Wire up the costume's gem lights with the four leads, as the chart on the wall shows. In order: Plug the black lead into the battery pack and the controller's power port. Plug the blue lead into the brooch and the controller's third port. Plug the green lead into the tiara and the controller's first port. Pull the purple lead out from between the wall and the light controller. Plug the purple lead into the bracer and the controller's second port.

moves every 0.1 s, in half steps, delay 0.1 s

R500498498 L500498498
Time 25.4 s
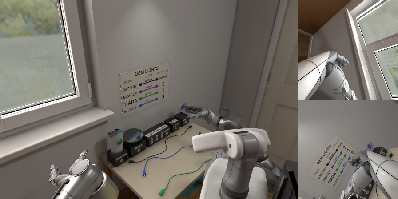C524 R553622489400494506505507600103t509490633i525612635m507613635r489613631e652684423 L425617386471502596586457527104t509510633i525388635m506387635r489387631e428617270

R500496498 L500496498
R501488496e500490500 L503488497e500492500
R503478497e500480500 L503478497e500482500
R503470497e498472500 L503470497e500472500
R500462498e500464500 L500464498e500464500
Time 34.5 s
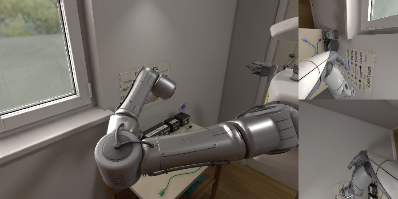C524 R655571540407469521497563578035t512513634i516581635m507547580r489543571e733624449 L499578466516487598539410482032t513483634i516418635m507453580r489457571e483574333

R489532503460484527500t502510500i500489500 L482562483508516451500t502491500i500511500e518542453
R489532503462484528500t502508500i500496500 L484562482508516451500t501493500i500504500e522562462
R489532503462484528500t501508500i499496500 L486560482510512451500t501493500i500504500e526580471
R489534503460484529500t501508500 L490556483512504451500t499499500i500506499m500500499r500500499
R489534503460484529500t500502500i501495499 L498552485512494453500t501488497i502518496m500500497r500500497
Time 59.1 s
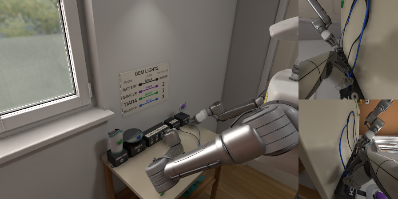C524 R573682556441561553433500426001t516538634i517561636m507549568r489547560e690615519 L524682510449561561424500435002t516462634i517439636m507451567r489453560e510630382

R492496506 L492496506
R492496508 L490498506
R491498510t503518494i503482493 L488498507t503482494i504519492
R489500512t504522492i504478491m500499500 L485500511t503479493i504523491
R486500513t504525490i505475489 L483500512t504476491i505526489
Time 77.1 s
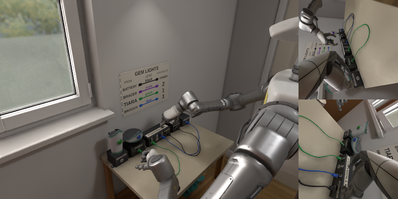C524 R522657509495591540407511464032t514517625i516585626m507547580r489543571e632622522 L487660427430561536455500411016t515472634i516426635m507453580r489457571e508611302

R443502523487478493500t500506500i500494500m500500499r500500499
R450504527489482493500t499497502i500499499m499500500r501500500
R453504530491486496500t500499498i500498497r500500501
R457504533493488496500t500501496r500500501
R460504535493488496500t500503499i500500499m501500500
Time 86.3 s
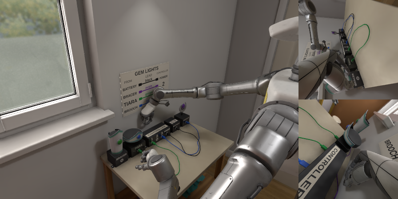C524 R495666531496597523425512436000t519547623i519558625m507547572r489545563e598603518 L487660427430561536455500411016t515472634i516426635m507453580r489457571e508611302

Rt500504498m500501500r500500501
Rt500505498i501493497m500500501r500500501
Rt501503499i501496498
Rt501502499i501497498m500499501r500499501
Rm500500502r500499502
Rm500500502
R502500500
R503510505501494504500t499496500i499504500m500500502r500500501
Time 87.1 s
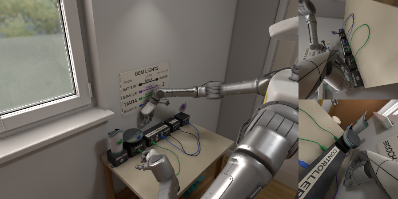C524 R495666531496597522425512436000t519546623i520558624m507547574r489544566e598603517 L487660427430561536455500411016t515472634i516426635m507453580r489457571e508611302

R502520509503490511500t497483500i498515500m500500502r500499504
R501528511503488511500t496476500i497522500m500500502r500499505
R502530509502490509500t497480499i498518499m500500502
R501526504500494506500m500500505
R501526502
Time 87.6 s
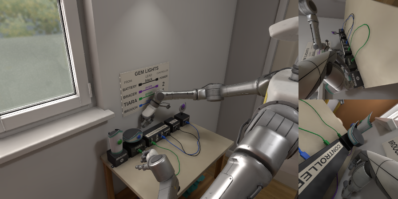C524 R494674533487596523430507429027t515520622i517581623m507547579r489543571e598606515 L487660427430562536455500411016t515472634i516426635m507453580r489457571e508611302

R502526500t500499500
R502528500i500499500
R501526502
R501526502
R502526500
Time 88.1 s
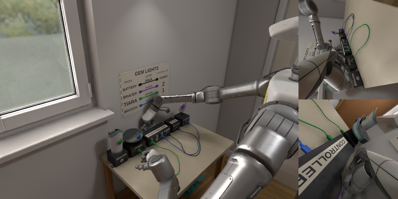C524 R493681534487596523430507429028t515520622i517581623m507547580r489543571e594608511 L487660427430561536455500411016t515472634i516426635m507453580r489457571e508611302

R502526500
R502522500
R504518501
R502516500r501500501
R502516500t500501500i500499500
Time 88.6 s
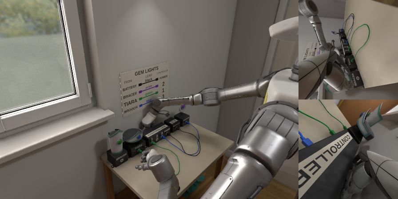C524 R493688534486596523430507429027t515520622i517581623m507547581r489543571e590609507 L487660427430561536455500411016t515472634i516426635m507453580r489457571e508611302

R504510501t501505500i501495500
R506506501t501508500i500492500
R506506501t501506500i500496500
R506506501t501504500i501496501
R506508501t500504500i500496501r500501500
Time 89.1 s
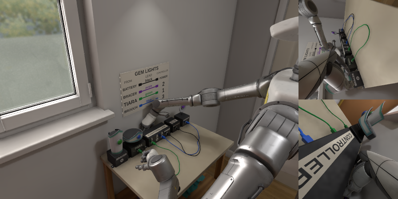C524 R492689534485596524430506429017t516528622i517575623m507547580r490543571e589609505 L487660427430561536455500411016t515472634i516426635m507453580r489457571e508611303

hold
Rt500501500i500499500m500500499
Rt500504499i500496499m500500497r500501499
Rt500506499i501494499m500500496r500500497
Rt500506499i501494499r500500497
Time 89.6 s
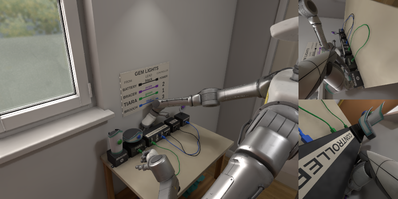C524 R492689533485596523430506429007t517534621i518569621m507547577r489543568e588609505 L487660427430561536455500411016t515472634i516426635m507453580r489457571e508611303

Rt500503500i500497501m500500497r500500497
R509504504499502498500t500503499i500496500m500500497r500500497
R509504504498500500500t500504499m500500497r500501497
R509504504498500500500t500504499i501496500m500500497r500501497
R510504502t500503500m500500497r500501497
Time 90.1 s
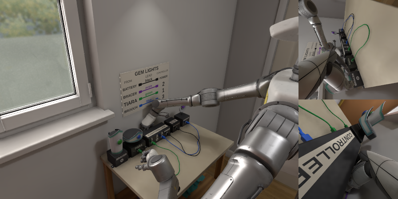C524 R492690533484596523431506428000t518539620i519564621m507547572r489545564e587609504 L487660427430561536455500411016t515472634i516426635m507453580r489457571e508611303

Ri500497501m500500497r500501497
Rt500502500m500500497
Rt500503500i500498501m500501498r500501497
Rt500503500m500501498
Ri500498500m500501499
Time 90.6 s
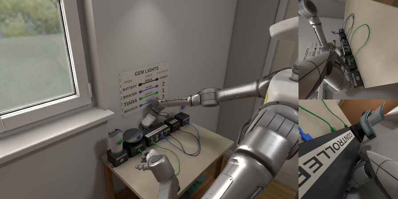C524 R492690534485596523430506428000t518541621i519561621m507548568r488546561e587609504 L487660427430561536455500411016t515472634i516426635m507453580r489457571e508611303

R508504502498502500500t500503499i500498500
Rt500503499i500498500
hold
Rt500503500
Rt500503500
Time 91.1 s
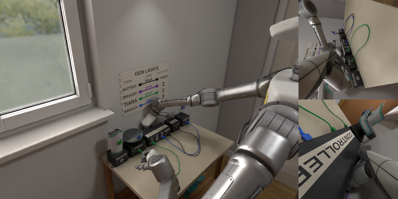C524 R492690534484596523430506428000t518542620i520559621m507548568r488546560e587608504 L487660427430561536455500411016t515472634i516426635m507453580r489457571e508611303

Rt500503500
R508502500t500503500i500498501
R508500500500502498500i500498500
Rt500504499
R506500500t500504499i500498500
R506498500t500504499
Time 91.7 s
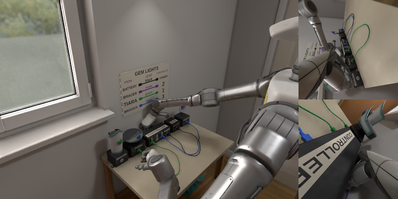C524 R492690534485596524430507429000t518542621i520559621m507548568r488546560e588609505 L487660427430561536455500411016t515472634i516426635m507453580r489457571e508611302

Rt500504499
R506498501t500505499i500498499
Rt500505499
Rt500504499
Rt500504499i500497500
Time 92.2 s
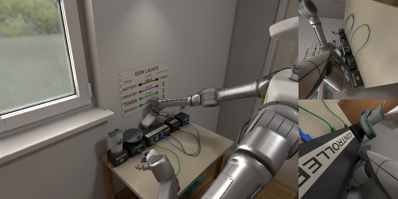C524 R492690534485596524430507429000t519544621i520558621m507548568r488546560e588609505 L487660427430561536455500411016t515472634i516426635m507453580r489457571e508611302

Rt500504499
R506494500t500504499
R506488500t500505499
R506484500t500505499i500496499
R506480500t500505498i501496498
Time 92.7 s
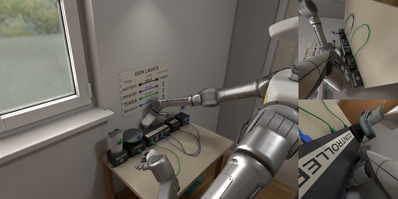C524 R492688534485596524430507429000t519545622i520558623m507548568r488546560e590609506 L487660427430562536455500411016t515472634i516426635m507453580r489457571e508611302

R507474498t500505498i501495498
R507470498t500506498
R507470498t500504499i500496499
R505470497t500503499i500498499m500500501r500500501e506488516
R507470498t500504499i500497499m500500502r500500502
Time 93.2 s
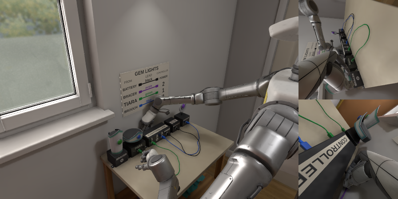C524 R493681533486596524430507429000t519545622i520557623m507548568r489546561e595609511 L487660427430561536455500411016t515472634i516426635m507453580r489457571e508611302

R507470496t500503499i500498499m500499503r500499503
R507478496m500499503
Rr500499502
R504496499m500500502
Rr501500501
hold
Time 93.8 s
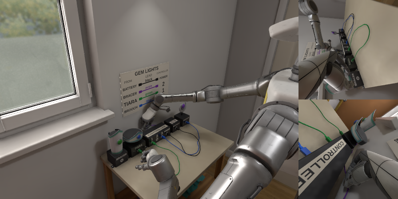C524 R493677533486596523430507429000t519545622i519558623m507547572r489545564e597608514 L487660427430562536455500411016t515472634i516426635m507453580r489457571e508611302

R504488501r500500501
R504472499m500500501
R505456497
R505446495
R507450498497508505500
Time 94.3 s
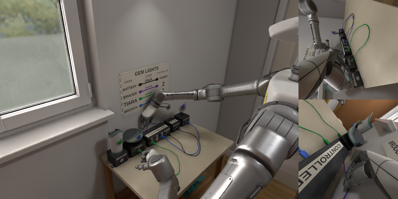C524 R493668532485596523429506430000t519545622i519558623m507547573r489545565e600605517 L487660427430561536455500411016t515472634i516426635m507453580r489457571e508611302

R505466497494520515500
R506480500493526521500t500503499
R508484500492528523500t500504499i500496499
R506484500492528525500t500504498i501495498m500501499r500500499
R507484498492528525500t500505498m500501498r500501498
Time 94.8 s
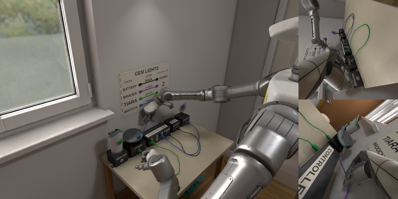C524 R494662532473594522415487449000t519546622i520557624m507548572r489545564e613613521 L487660427430561536455500411016t515472634i516426635m507453580r489457571e508611302

R507484498492530523500t500506497i501494497m500500497r500501497
R507484498492530523500t501507497i501493497m500500497r500501497
R505484497492528525500m500501497
R505486497494528525500
R505482497494530523500
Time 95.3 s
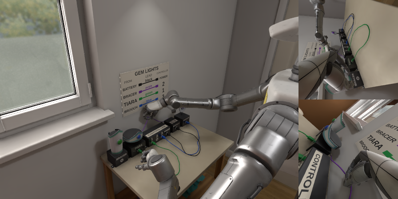C524 R494658532461589525410468472000t519546622i519557624m507549568r489546561e623627514 L487660427430561536455500411016t515472634i516426635m507453580r489457571e508611302

R505474497494530523500r500500499
R506466500494530523500
R506464500492530523500
R506464501492530523500
R506464501494530523500
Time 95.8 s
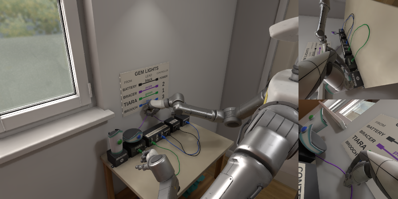C524 R495649532451581531414448499000t519546622i519557624m507549568r489546560e623642497 L487660427430561536455500411016t515472634i516426635m507453580r489457571e508611302

R506462501494530523500e479540417
R506462500494530523500e480528429
R506464500494530523500e480520439
R506464500494530523500e477516443
R506458501495528521500e478510455
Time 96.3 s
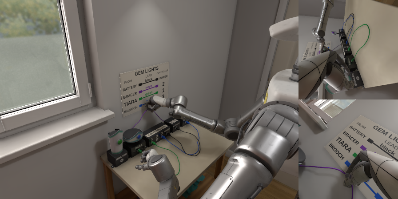C524 R496639533444572540431432525000t519546622i519557624m507549568r489546560e619650480 L487660427430561536455500411016t515472634i516426635m507453580r489457571e508611302

R506450501498522518500e483502479
R506438501502516517500e493492511
R508422502504510517500e503482544
R509410504506506516500e505474563
R509408504507504514500t501507497e494476548
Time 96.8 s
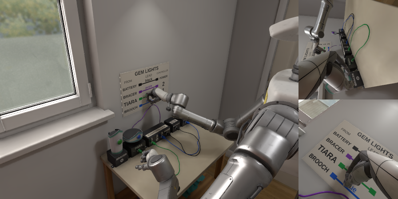C524 R497620534439562549446422532000t519546622i519557624m507549568r489546560e618647486 L487660427430561536455500411016t515472634i516426635m507453580r489457571e508611303

R509406504507504514500t501507497e484480525
R510406502506504516500t501507497e480480516
R510406502506504516500t501507497e480476522
R509406504507506514500t501507497e476476521
R509408504507506514500t500503499i500497498e471478516
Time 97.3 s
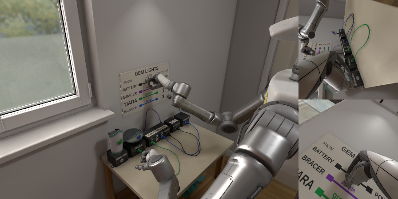C524 R498595535434551555458414529000t519546622i519557624m507549568r489546560e614641492 L487660427430561536455500411016t515472634i516426635m507453580r489457571e508611302

R510412502507504514500t501502499i501498498m500499502r500499502e473476516
R510422502505504514500m500499504r500499503e480474522
R508434502503504511500r500499504e481476518
R508450502504502509500m500500503
R506464501502502507500t500502499i500498499
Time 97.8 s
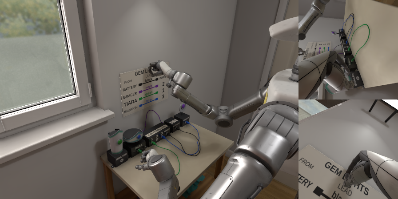C524 R500575536431540560469408526000t519545622i520558624m507548572r489545564e608635497 L487660427430561536455500411016t515472634i516426635m507453580r489457571e508611302

R504476501r500500501
R504488501
R506496501502500500500
hold
hold
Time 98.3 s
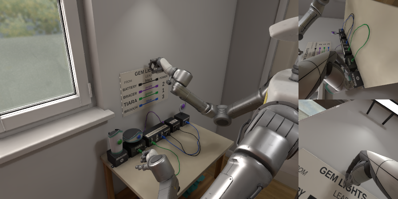C524 R500572536430539560470408525000t519545622i520558624m507548573r489545565e607635497 L487660427430561536455500411016t515472634i516426635m507453580r489457571e508611302

hold
hold
hold
hold
hold
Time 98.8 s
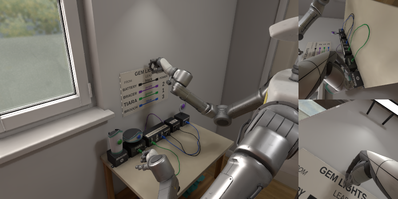C524 R500572536430539560470408525000t519545622i520558624m507548573r489545565e607635497 L487660427430561536455500411016t515472634i516426635m507453580r489457571e508611302

hold
hold
hold
hold
Rt500501500
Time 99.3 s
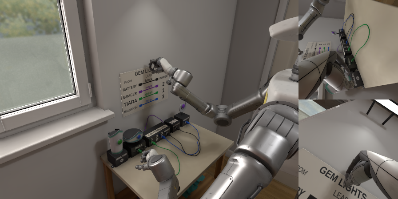C524 R500572536430539560470408525000t519545622i520558624m507548573r489545565e607635497 L487660427430561536455500411016t515472634i516426635m507453580r489457571e508611302

hold
Rt500501499
hold
hold
hold
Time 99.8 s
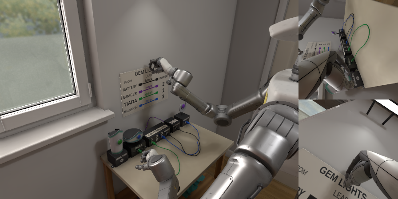C524 R500572536430539560470408525000t519545621i520558624m507548573r489545565e607635497 L487660427430561536455500411016t515472634i516426635m507453580r489457571e508611302

Rt500502500
hold
hold
hold
hold
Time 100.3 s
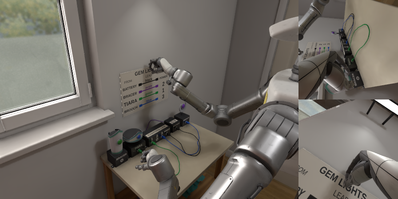C524 R500572536430539560470408525000t519545622i520558624m507548573r489545565e607635497 L487660427430561536455500411016t515472634i516426635m507453580r489457571e508611302

hold
hold
hold
hold
R508504502500494494500
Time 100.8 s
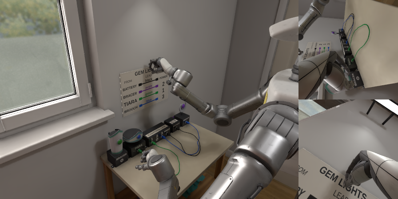C524 R500572536430539560470408525000t519545622i520558624m507548573r489545565e607635497 L487660427430561536455500411016t515472634i516426635m507453580r489457571e508611302

R513510505501486486500
R517514508503480480500
R518516509502478476500
R521518507502476474500
R519518505503476472500
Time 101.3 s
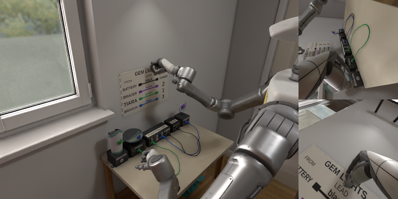C524 R503577537430551549450415517000t519545622i520558624m507548573r489545565e619628512 L487660427430561536455500411016t515472634i516426635m507453580r489457571e508611302

R519518507503476472500
R519518507500476473500
R517518506500476473500
R517518506502476474500
R517516506502476474500
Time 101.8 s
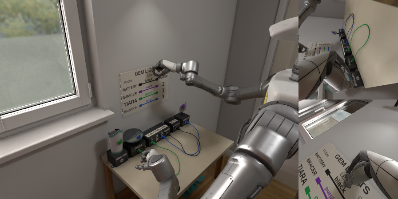C524 R507584538435567536428430502000t519545622i520558624m507548573r489545565e634611529 L487660427430561536455500411016t515472634i516426635m507453580r489457571e508611302

R517518506500476473500
R517516506500476473500
R517518506502476474500
R517518506502476474500
R515518506502476474500
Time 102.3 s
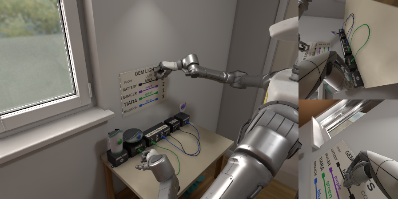C524 R512590540447581525415450483000t519545622i520558624m507548573r489545565e643589539 L487660427430561536455500411016t515472634i516426635m507453580r489457571e508611302

R515518508501476471500t500502499
R515516506501476471500
R515516506502476474500
R516516504502478476500
R512512501501482480500
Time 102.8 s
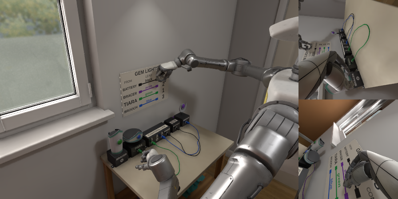C524 R516596542464592517411472463000t519545622i520558624m507548573r489545565e642572542 L487660427430561536455500411016t515472634i516426635m507453580r489457571e508611302

R508508500499488485500
R504504499500494492500
hold
hold
hold
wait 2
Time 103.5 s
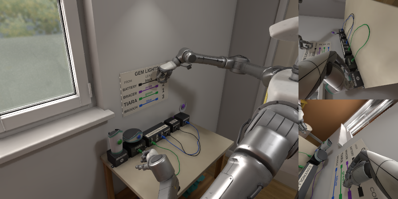C524 R517598542470594515412478458000t519545622i520558624m507548573r489545565e640570542 L487660427430561536455500411016t515472634i516426635m507453580r489457571e508611302

hold
R500498498
Re498494500
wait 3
R502498499t500499502i500503503m499499501
Rt496482511i497523512m499500502r500499501
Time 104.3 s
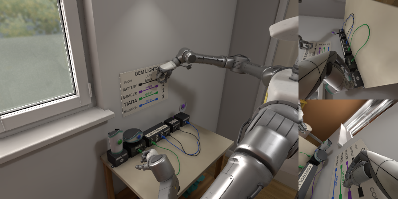C524 R517598541470594515412478458000t519545622i520558624m507548573r489545565e640569542 L487660427430561536455500411016t515472634i516426635m507453580r489457571e508611302

Rt492462514i496538513m500500502r500499503
Rt492458509i498543505m500501504r500499505
Rt494465500i500527499m500500506r500499505
Rt497480497i501514498
Rt499490497i500507498
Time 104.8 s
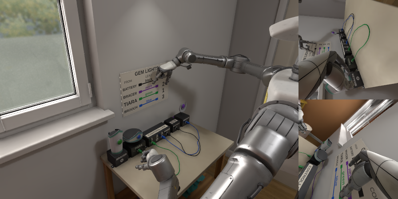C524 R517598541470594515412478458065t510496635i516608635m507548579r489543571e640569542 L487660427430561536455500411016t515472634i516426635m507453580r489457571e508611302

Ri500503499
R504500499t500502500i499499500
R512508509502498500500t501507501i500495501
R523518524504496499500t502510501i500492500
R535534542507492498500t502510500i500493499
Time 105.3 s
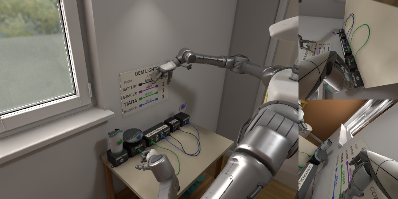C524 R518599543469594516412479457063t510496634i516604637m507548580r489543571e642570542 L487660427430561536455500411016t515472634i516426635m507453580r489457571e508611302

R544546554509490496500t502510500i500495499
R551552562509490496500t502510500i500494499
R552552564509488496500t502510500i500492500
R554554565512488495500t502510500i500490500
R554554565512488495500t502510500i500490500
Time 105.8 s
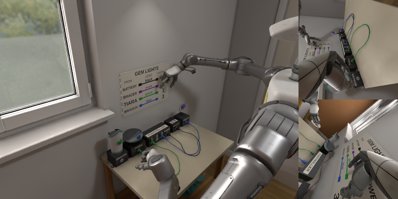C524 R530612559471593520416485447041t512512634i516592635m507548580r489543571e650574542 L487660427430561536455500411016t515472634i516426635m507453580r489457571e508611302

R551556562512488495500t502509500i500490500
R547558559512490495500t501503500
R540562553509492496500t500505499i501492499m500499499r500500499
R533564543507492498500t500496500i500499500m500499500r500501500e497520497
R525566533t500499500i500498500e493522496
